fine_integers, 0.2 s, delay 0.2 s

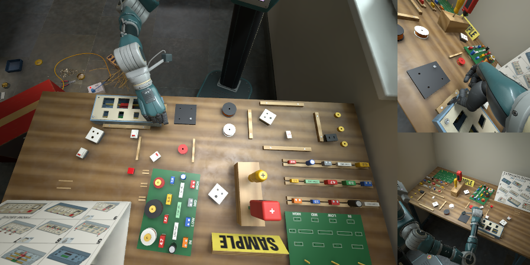R 574 -122 53, 4 9 -100, 68 73 9, 9, tips 17 30 106, 18 64 107, 6 44 73, -10 40 66, -22 39 59. Base. Camera 776 104 667, -30 -12 -95, -39 92 1
57433,-12173,5286,11504,29098,1499,862,1733,2993,10620,1790,6354,10718,645,4354,7350,-986,4023,6574,-2154,3947,5863,0,0,0

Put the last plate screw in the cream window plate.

53841,-3932,3908,8795,29903,1165,811,1734,3069,10612,1788,6384,10714,643,4368,7416,-994,4007,6651,-2137,3950,5892,10,-17,0
